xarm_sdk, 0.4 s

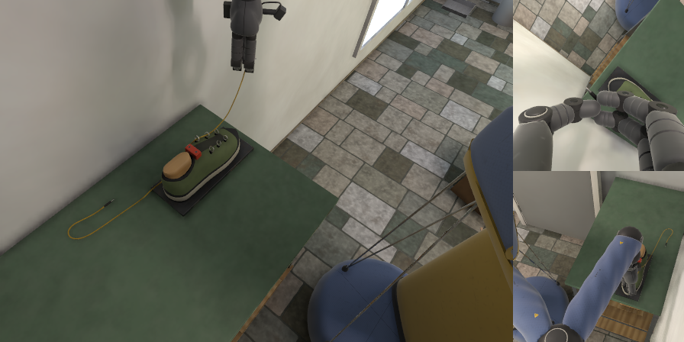R 611 -447 260, 1 0 -100, 5 100 0, 0, tips 0 -9 158, 15 7 160, -15 4 159. Base. Camera 585 218 792, -2 -54 -84, -100 -4 5
arm.set_servo_cartesian([611.3, -447.0, 259.8, 179.8, 0.3, 177.0])
arm.set_gripper_position(0)
arm.move_thumb(0.0, -8.6, 158.0)
arm.move_index(15.2, 7.1, 159.6)
arm.move_middle(-15.2, 4.3, 159.4)
base.move(0.0, 0.0, 0.0)

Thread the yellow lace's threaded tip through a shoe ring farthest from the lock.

arm.set_servo_cartesian([642.1, -361.6, 295.6, 180.1, 0.2, 169.8])
arm.move_thumb(0.0, -5.7, 156.2)
arm.move_index(15.2, 5.1, 158.5)
arm.move_middle(-15.2, 2.2, 158.3)
